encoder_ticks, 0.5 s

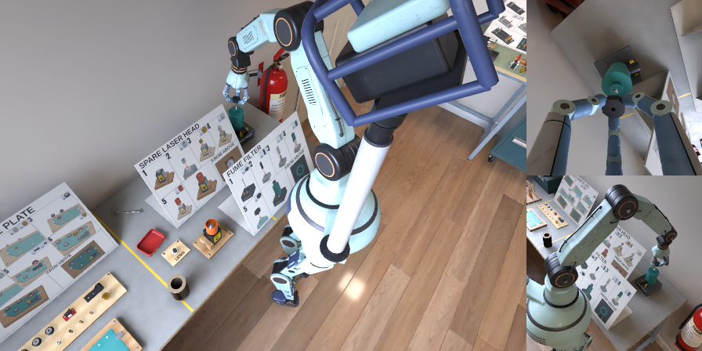R joints 37 31 98 6 42 -139, 436 -322 234, 9 -4 -99, -14 99 -5, 26, tips 0 -21 146, 18 11 146, -19 10 146. Torso joints 318. Base. Camera 72 664 1121, 13 -58 -80, -95 -29 6
2470,2406,3165,2117,2522,463,26,0,-21,146,18,11,146,-19,10,146,318,0,0,2048

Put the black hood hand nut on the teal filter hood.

2469,2436,3176,2122,2480,457,12,0,-6,138,-3,0,135,3,-2,133,318,0,0,2048
